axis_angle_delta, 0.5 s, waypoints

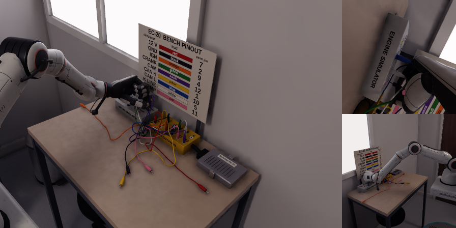R 846 170 85, 42 -85 -31, 90 44 -1, 0, tips 25 53 155, 26 78 157, 9 64 88, -14 62 79, -32 60 71. Base. Camera 57 -570 778, 65 51 -57, 65 -76 6

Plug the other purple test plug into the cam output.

position: 0.0 -0.1 -1.0; rotation: -0.30 0.69 0.66 0.1; thumb: 0.3 2.2 -1.2; index: 0.4 -2.1 -1.3; middle: 0.0 0.0 0.1; ring: 0.0 0.0 0.0; little: 0.1 0.0 0.0
base: 0.0 0.0 0.0
